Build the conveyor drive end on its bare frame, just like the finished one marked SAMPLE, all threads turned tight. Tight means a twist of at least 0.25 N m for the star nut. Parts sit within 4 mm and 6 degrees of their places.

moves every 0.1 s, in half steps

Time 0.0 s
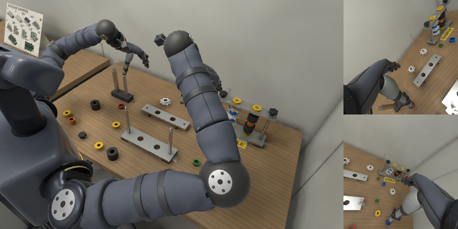C544 R519607386500600500579500561096t515488623i521606624m504606625r487607622l472604602e521590300 L461633463500600500421500439096t515512623i521394624m504394625r487393622l472396602e374621475

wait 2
Li501500500r500511501l500502501
Li502500500m501500500r500542494l502524507
Lm502500500r502564467l506554496
Li502500500r503552448l507562468
Lr502525453l504539454
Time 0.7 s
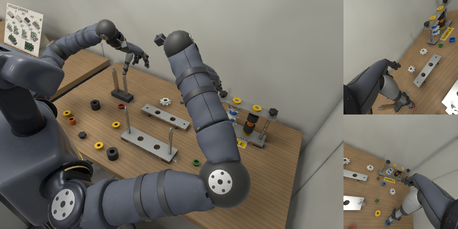C544 R519607386500600500579500561096t515488623i521606624m504606625r487607622l472604602e521590300 L461633463500600500421500439096t515512623i523394624m506394625r489456592l477449599e374621475

Lr501504475l502513465
Ll501500485
Lr500500498l501500497
Rm500498500 Lr500500498l501500498
Ri498500500m500481499r500489501l500498501 Ll500500498
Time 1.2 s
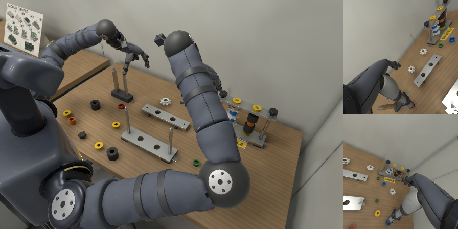C544 R519607386500600500579500561096t515488623i521606624m504605625r487606622l472604602e521590300 L461633463500600500421500439096t515512623i524395624m506394625r490460567l479461563e374621475

Ri496500500m500456485r500458494l502476507
Ri495500500m502444462r502436467l506446496 Ll500500498
Rm502457456r503448447l507438468
Ri498500500m502481468r502476454l504461454
Rm501495486r501496475l502487462
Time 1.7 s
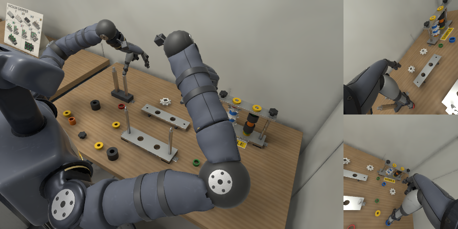C544 R519607386500600500579500561071t515488623i516604624m506544580r490540571l478538570e521590300 L461633463500600500421500439096t515512623i524395624m506394625r490460566l479461560e374621475

Rm500499494r500500493l500501483
Rt500501500i499499500m500500495r500500497l501500495 Lt500499500i500501500m500501500
R501516497500504500500t500509501i499491501l501500498 L497504499500506500500t500491501i500512501m500509500
R502540492503508501500t500512501i500489501r500500499 L494512497500516500500t500489501i500514501m500512500
R506566485504514503500t500508501i500492501l500500499 L488520495500524500500t500487501i500506500m500512500
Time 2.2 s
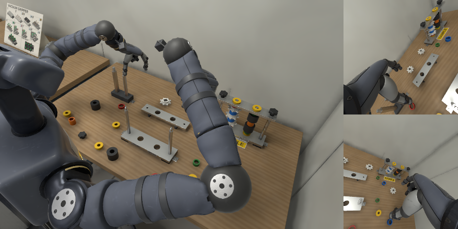C544 R520613385499600501582500558057t515497624i515595625m506544574r490540567l479539560e522592299 L460635463500600500416500445083t515503624i524407625m506403625r490460566l479461560e372622475

R507586480504520503500t500506500i500494500 L485524494500532500500t500495500i500504500m500505500
R506596478505522504500t500504501i500496501 L483526494500536500500t500499500i500501500m501500500l500500499
R505598481505522504500t500509501i500491501m500500498r500501498l500500498e510538474 L482526496500538500500t500494500i500506500m500503500r500499499
R507600480505522502500t500504500i500497500m500500499r500500499l501500500 L480526497500538500500t500498500i500501500m500501500r500499500
R506600478505522502500t500509500i500491500m500500498r500500498l500500498 L480526497500536500500t500492500i500503500m500504500r500500499
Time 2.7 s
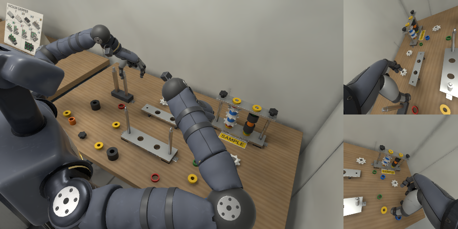C544 R522639380498600506592500540045t515506625i515587626m506544573r490540565l479539559e526603292 L455642461500600500403500476072t515496624i524410625m506408625r490460565l478461560e361626473

R506598478505522502500t500497499i500503499m500500501r500500501l500500501 L480526497500536500500t500501500i500499500m500501500r500500501
R507598480505522502500i500504500 L481524499500538500500
R507598480505522502500e505542488 L479524500499538498500
R504598479505522502500e503538489 L478524501497536499500
R504598479505522502500e503544494 L477524499498536501500
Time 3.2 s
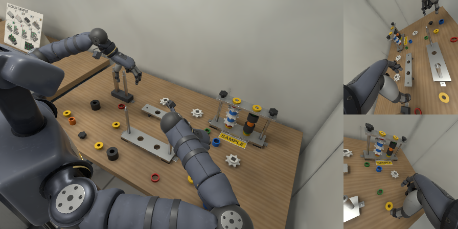C544 R523666375498599512598500520049t515503624i515591626m506544574r490540566l478539560e527615288 L450649461500600500401500511072t515497624i524410625m506409625r490460566l478461560e352628471

R506598478505522502500e503548496 L477524499500538500500
R507598480504522500500e503548498 L479526500500538500500
R504598479504520500500e501544502 L478528498501536502500
R504584482504518500500 L477530497500536500500
R504564486504516500500 L479532496500538500500
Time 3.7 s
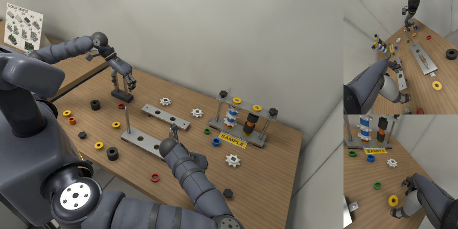C544 R525691370500599517600500501049t515503624i515591626m506544574r490540566l478539560e528628287 L444656461500600500410500544072t515497624i524410625m506409625r490460566l478461560e348630469

R502540492 L480534493500538500500
L480540488500538500500e496502497
R502502499500502500500 L479544487500536500500e496502497
L480548484500536500500e502508499
L480552481500538500500e500512500
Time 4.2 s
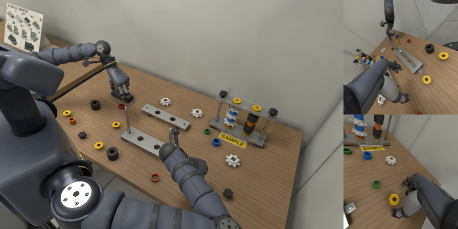C544 R525694369501598517600500498049t515503624i515591626m506544574r490540566l478539560e528630287 L438668457500600500431500573072t515497624i524410625m506409625r490460566l478461560e347632469

R500498500 L484554479500538500500
L485556477500536500500
L483562473501536502500
L483568470501538502500
L484568468500538500500
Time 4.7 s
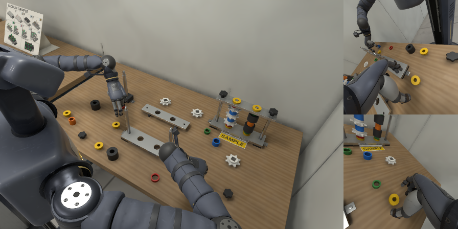C544 R525694369501598517600500498049t515503624i515591626m506544574r490540566l478539560e528631287 L434685450500600500461500592072t515497624i524410625m506409625r490460566l478461560e349637469

L486562471500532500500
L489550476500524500500
L494530485500516500500
L496512493
hold
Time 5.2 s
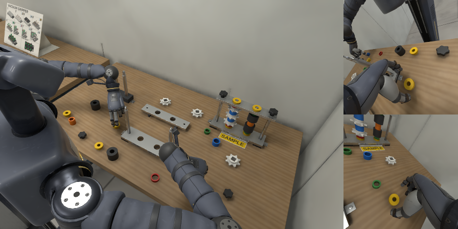C544 R525694369501598517600500498049t515503624i515591626m506544574r490540566l478539560e528631287 L432694445500600500476500597072t515497624i524410625m506409625r490460566l478461560e352641469

L500500500
Lt500499500i500501500m500501500
L501512502t500491500i500509500m500509500
L501532502t500488500i500512500m500512500
L501544502t500489500i500512500m500512500
L501546502t500490500i500512500m500512500
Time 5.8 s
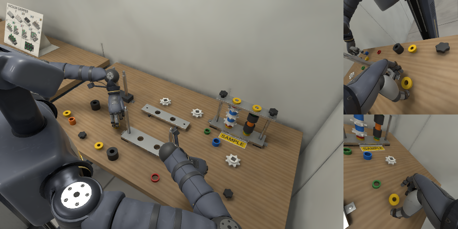C544 R525694369501598517600500498049t515503624i515591626m506544574r490540566l478539560e528631287 L432700446500600500476500597051t515486624i524421625m506420625r490460566l478461560e352643469

L500538500t500490500i500511500m500512500
L500522500t500491500i500505500m500505500
L500510500t500497500i500504500m500504500
Lt500500499i500501500
Lt500497499i499504499m500505499r500500498l501499499
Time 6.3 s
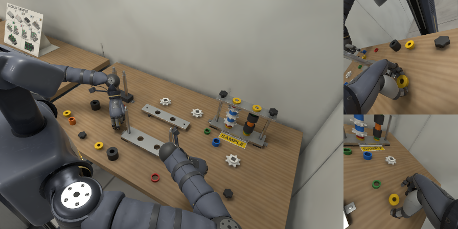C544 R525694369501598517600500498049t515503624i515591626m506544574r490540566l478539560e528631287 L432706446500600500476500597034t515479625i524430626m506430626r490460566l478461560e353644469

Lt500491498i499505499m500505498r500500497l501500497
Ll501499497
Lt501490498i500505499m500505498r500500497
Lr500500497l501500497
Lm500505499l500500498
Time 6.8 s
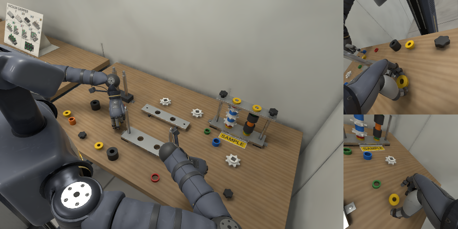C544 R525694369501598517600500498049t515503624i515591626m506544574r490540566l478539560e528631287 L432706446500600500476500597032t515478624i524432625m506431625r490460562l479460556e353644469

Lr500500497l500500498
Lr500500497l500500498
hold
L496482497t501485497i499507498m500508497r500499498l500499498
L493456492498502501500t501484496i499508498m500509497r500499498
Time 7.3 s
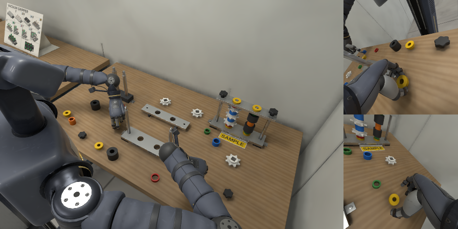C544 R525694369501598517600500498049t515503624i515591626m506544574r490540566l478539560e528631287 L432704446500600500476500597031t515478624i524432625m506431625r490460558l479460553e352644469

L484430484498506501500t501483496
L475412472500510500500r499499499l500499499e484466500
L479406462500512500500e489468501
L488408450500512500500e505476504
L507426434499512503500r500499499l500499499
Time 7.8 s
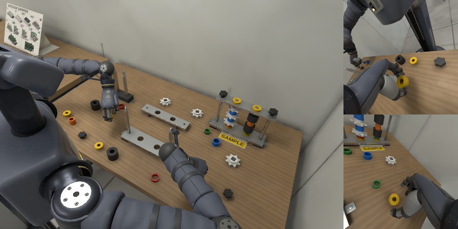C544 R525694369501598517600500498049t515503624i515591626m506544574r490540566l478539560e528630287 L427682437500600500485500599031t515478624i524432625m507431625r490458557l478459551e350637469

L530448422499512503500
L549474415498508501500
L563496417498504501500
L572516423500504500500e610528508
L577530432
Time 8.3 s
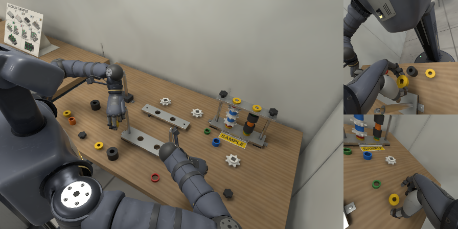C544 R525694369501598517600500498049t515503624i515591626m506544574r490540566l478539560e528630287 L441676416499600500492500600031t515478624i524432625m507431625r490458556l478458551e374643473

L580542455499504498500
L582554479497506499500
L576562513500508500500
L562564546500510500500
L545554560499508498500
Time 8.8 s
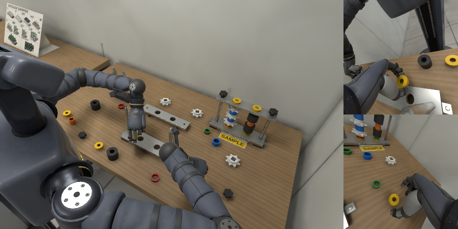C544 R525694369501598517600500498049t515503624i515591626m506544574r490540566l478539560e528630287 L462691414498600500498500600031t515478624i524432625m507431625r490458556l478458551e394651469

L526542554499506498500
L513524536502504499500
L504510516
hold
hold
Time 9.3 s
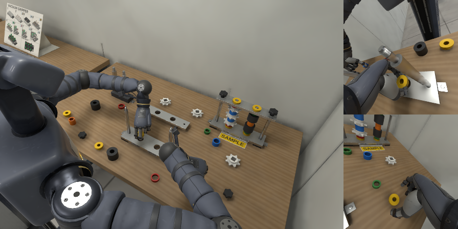C544 R525694369501598517600500498049t515503624i515591626m506544574r490540566l478539560e528630287 L465697422498600500502500600031t515478624i524432625m507431625r490458556l478458551e395653468

R500502500t500502500i500501499
R500520500t500511500i500493499 L500508500t501486498i499507499r500499500
R499538498t500513500i500489500 L500516500501500497500t501487498i499506499m499508498
R499546498t500512500i500487500 L499518498t501488498m499507498
R498544501t500511500i500487500 L499516498t501488498i499505499m500506498
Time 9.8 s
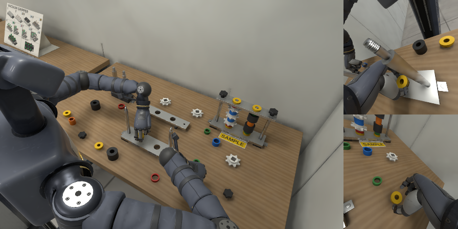C544 R525702369500599517600500498031t515515624i515579625m506544574r490540566l478539560e527634288 L465700422499600500502500600031t515478624i524433625m506432625r490457556l478458551e395654468

R498530501t500509500i500488500 L500516500t501489498
R500516500t500508500i500495500 L500514500i499504499
Rt500501500i500496500 L500508500t501490498
R499502498t500499500
Rt500503499i501493499m500500498r500500498l501500498
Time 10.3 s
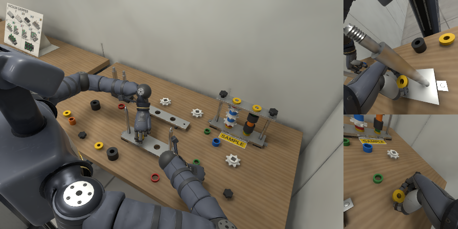C544 R525706369501598517600500498022t515521624i515571625m506544574r490540566l478539560e527636288 L465702422499600500502500600031t516478624i524432625m506432625r490457556l478458551e394656467

R500500500t500508498i501490498m500500497r500500497
Ri501492498m500500497l501501497 Lm500505498
Rt501510498i501490498m500500497r500500497
Rm500500497r500500497l501500497
Rm500500497l500500498
Rm500500497r500500497l500500498
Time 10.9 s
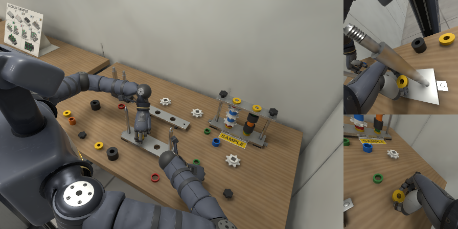C544 R525706369501598517600500498020t515522624i516569625m506544569r490540561l479539555e527636288 L465702422499600500502500600031t516478624i524432625m506431625r490457556l478458551e394656467

Rm500500497l500500498
R500496500 Lt500493499i499503499m500504499
R497474502500498500500m500500497r500501497l500501498 Lt500498500i500501500m500501500
R494448506e503472498 Lt500501500i500499500m500499500
R490424510500498500500e505460504 Lt500502500i500498500m500498500
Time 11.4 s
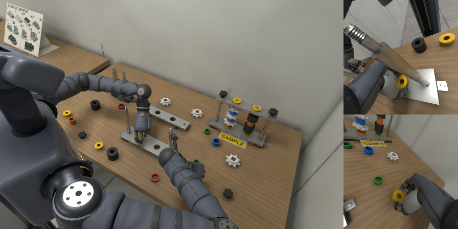C544 R524700369500598518600500499020t515522624i515569625m506544564r490541558l478540552e528634288 L465702422499600500502500600033t515480625i524432625m506431625r490457556l478458551e394656467

R484410516500496500500i501491498m500501498r500501499l500501499e506456506 Lt500503500i500497500m500497500
R481402520500494500500e505454513 Lt500504500i500495500m500495500
R478402522498494501500e504454519 L500496500t500508500i500489500m500490500r500502503l501502503
R471406523498494501500r499501499l500501499e502456529 L499480503t500506500m500490500r500502506l500501503
R462412526500492500500e502456536 L500458509500498500500m500494500r500501504l501502506e498478508
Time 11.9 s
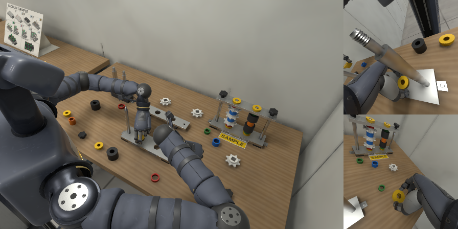C544 R519675374499598517600500503020t515522624i515569625m506545562r490542557l478542551e529622292 L465701422499600500502500600050t515487625i524422625m507421625r490459559l478459553e395655468

R444430531500490500500e501462552 L500434521498492501500i500498500r500501503l500501504e493464513
R427454538500490500500e502470570 L501414534499488498500t500499500r500500502e488456516
R417492540500490500500e498484583 L499410544500486500500t500499500l500500502e484458516
R414518539500490500500e493478591 L496408550498482501500r500500502
R416540533501490502500e489490591 L491412558498478501500r500500502l501500502
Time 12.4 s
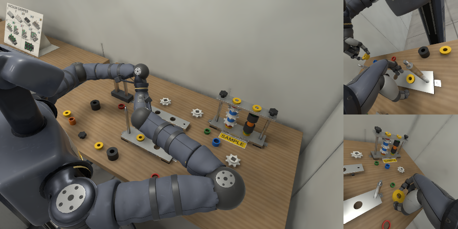C544 R499666384498598517599500513020t515522624i515569625m506545562r490542556l478542551e528614312 L465679431499600499490501600052t515487625i524419625m507419625r490459563l478460558e391644472

R418552530501490502500e483496592 L486418565500476500500r500500502
R424560531500490500500e477502595 L479428573500474500500r500500502
R431564536500490500500e476518592 L474436581497472499500l500501501
R449568549501492502500e477536577 L470446586497468499500
R473570559501494502500e476542564 L466458590500466500500r500501501
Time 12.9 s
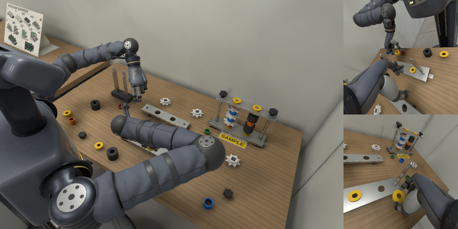C544 R480683394496598517598500521020t515522624i515569625m506545562r490542556l478542551e522617336 L459660452501600498465502594052t515487625i524419625m507419625r490459565l479461559e379635474

R504564564500494500500 L462468592500466500500
R529556564 L460476593500466500500
R538542552e502534503 L459484594500464500500
R536526540e501528497 L457486595499464498500
R523512521 L456486593499464498500
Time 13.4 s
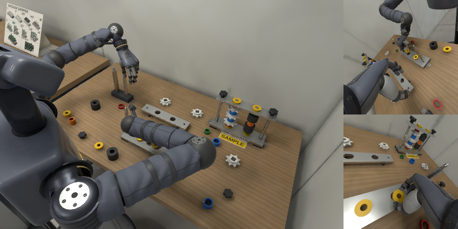C544 R485696409496598517597500524020t515522624i515569625m506545562r490542556l478542551e519626342 L448654478502600497436504577052t515487625i524419625m507419625r490460566l478461560e365632474

L456486593500464500500
L459494591500466500500e475486496
L467506585502470499500
L481522565502476499500
L495534544500484500500
